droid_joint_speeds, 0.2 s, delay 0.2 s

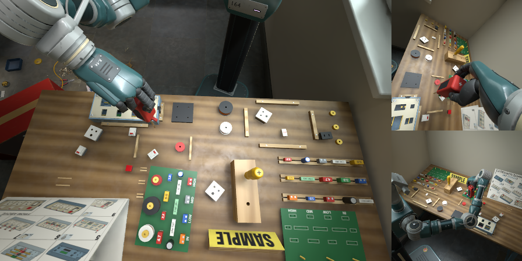R joints 84 29 -43 68 96 -103 -45, 599 -111 293, 0 1 -100, 6 100 1, 36, tips 15 21 124, 24 71 125, 6 71 125, -10 42 56, -22 42 51. Torso joints 641. Base. Camera 734 93 667, -30 -12 -95, -40 92 1

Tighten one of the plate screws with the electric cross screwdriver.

[-0.26, 0.56, 0.03, 1.07, -0.57, 0.39, 1.73, 0.79, 0.000, 0.000, 0.000, 0.000, 0.000, 0.000, 0.000, 0.000, 0.000, 0.000, 0.000, 0.000, 0.000, 0.000, 0.000, 0.000, 0.000, 0.000, 0.00]
